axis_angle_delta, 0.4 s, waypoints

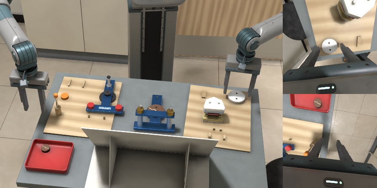R 551 -512 75, 1 -1 -100, -20 -98 1, 54. L 492 280 48, 0 0 -100, -26 -97 0, 84. Base. Camera 1819 -236 1342, -72 7 -69, 8 100 1

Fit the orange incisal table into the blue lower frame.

right position: -9.6 4.9 -1.5; rotation: 0.23 0.36 0.90 1.4
left position: 0.0 0.0 0.0
base: 0.0 0.0 0.0
